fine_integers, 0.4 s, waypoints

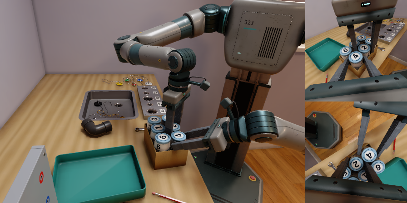R 552 -192 98, 0 0 -100, 100 -5 0, 58. L 595 -147 95, -5 -82 -57, -100 6 0, 60. Camera 1148 5 535, -80 -38 -46, -46 89 6
55208,-19241,9777,-22770,-21594,-48,5799,59457,-14726,9472,15842,-16778,8332,5983

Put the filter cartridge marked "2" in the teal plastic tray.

55223,-19278,9554,-22772,-21603,-58,4554,59460,-14680,9181,15895,-16823,8279,5983
